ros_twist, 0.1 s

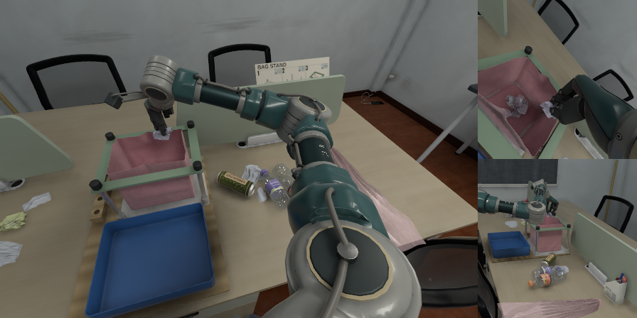R 610 -299 1024, 2 -1 -100, 96 -27 2, 0, tips 16 35 124, 24 47 125, 5 45 123, -10 43 56, -22 42 51. Base. Head -50 45. Camera 106 -67 1403, 45 -54 -71, -76 -64 0

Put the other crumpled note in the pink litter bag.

twist: {linear: {x: 0.062, y: 0.105, z: -0.076}, angular: {x: 0.04, y: 0.07, z: 0.58}}
gripper: {position: 0.000}
thumb: {thumb_x: 0.000, thumb_y: 0.000, thumb_z: 0.000}
index: {index_x: 0.000, index_y: 0.000, index_z: 0.000}
middle: {middle_x: 0.000, middle_y: 0.000, middle_z: 0.000}
ring: {ring_x: 0.000, ring_y: 0.000, ring_z: 0.000}
little: {little_x: 0.000, little_y: 0.000, little_z: 0.000}
cmd_vel: {linear: {x: 0.000, y: 0.000}, angular: {z: 0.00}}
head: {pan: 0.00, tilt: 0.00}
